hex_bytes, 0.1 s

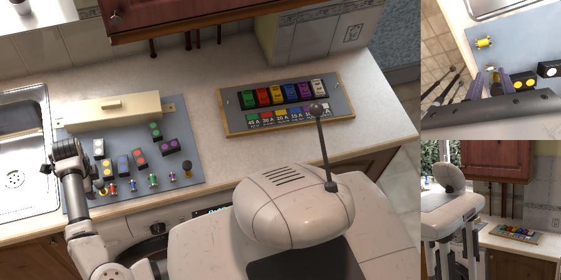R -363 1194 545, 1 100 1, -22 0 98, 33. Base. Camera 1252, -1 86 51, 100 1 0

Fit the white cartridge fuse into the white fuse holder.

80180185E7F28037F3B27800800800
